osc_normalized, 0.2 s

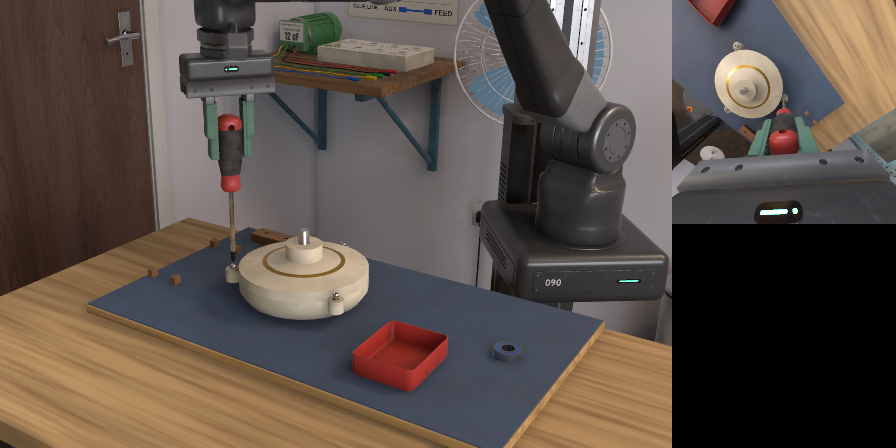R 369 -586 227, 0 0 -100, 29 -96 0, 31. Camera 1434 -517 529, -93 6 -36, 6 100 1

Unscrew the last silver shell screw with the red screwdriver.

[0.001, -0.016, -0.007, 0.003, 0.003, -0.673, 0.60]
